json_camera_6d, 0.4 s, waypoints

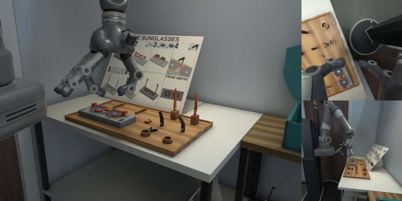R -102 -16 659, -5 99 14, -84 4 -53, 33, tips 0 -29 158, 30 125 157, 0 27 160, -30 125 157. Camera 305, 1 -96 -29
{"arm": {"position": [-0.102, -0.016, 0.659], "rotation": [0.534, 0.145, -0.833, -0.844, 0.036, -0.535], "gripper": 0.033, "thumb": [0.000, -0.029, 0.158], "index": [0.030, 0.125, 0.157], "middle": [0.000, 0.027, 0.160], "ring": [-0.030, 0.125, 0.157]}}

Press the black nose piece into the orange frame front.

{"arm": {"position": [-0.083, -0.013, 0.653], "rotation": [0.381, 0.131, -0.915, -0.923, -0.008, -0.385], "gripper": 0.033, "thumb": [0.000, -0.029, 0.159], "index": [0.030, 0.124, 0.157], "middle": [0.000, 0.027, 0.160], "ring": [-0.030, 0.125, 0.157]}}
